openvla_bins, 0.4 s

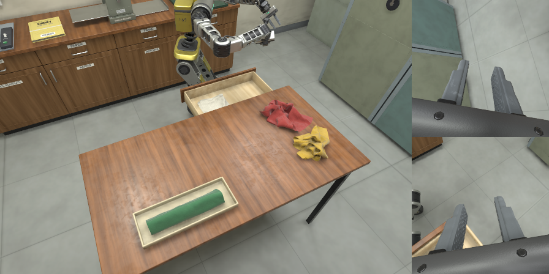R 366 -590 1604, 24 -8 97, 96 -10 -25, 37. L 499 -787 1818, 63 74 25, -71 41 58, 31. Base. Camera 1845, 1 -65 -76

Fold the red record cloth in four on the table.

128 128 128 128 128 128 85 128 128 128 128 128 128 71 129 128 125
